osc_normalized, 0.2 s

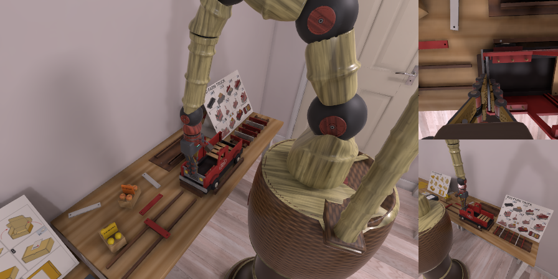R 453 -85 104, 0 0 -100, -26 -96 0, 4. Base. Camera 178 557 799, 25 -76 -60, -95 -32 1

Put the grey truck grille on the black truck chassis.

[-0.003, 0.000, -0.025, 0.000, 0.000, 0.000, 1.00, 0.000, 0.000, 0.000]
